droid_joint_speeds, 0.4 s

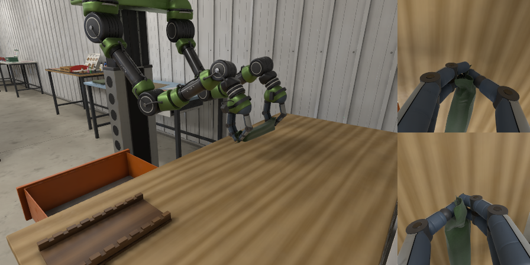R joints -15 33 88 -10 -81 -167, 686 -76 962, 0 0 -100, -100 0 0, 0, tips 0 -13 145, 12 0 147, -12 2 147. L joints -7 33 88 -6 -81 -171, 699 161 961, -1 -1 -100, 100 6 -1, 0, tips 0 10 145, 12 0 147, -12 -3 147. Torso joints 598. Base. Camera 1161 -782 1279, -65 68 -34, 73 68 -1

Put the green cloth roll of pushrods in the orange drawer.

[0.00, 0.00, 0.00, 0.00, 0.00, 0.00, 1.00, 0.000, 0.000, 0.000, 0.000, 0.000, 0.000, 0.000, 0.000, 0.000, 0.00, 0.00, 0.00, 0.00, 0.00, 0.00, 1.00, 0.000, 0.000, 0.000, 0.000, 0.000, 0.000, 0.000, 0.000, 0.000, 0.000, -0.009, -0.038, 0.000]
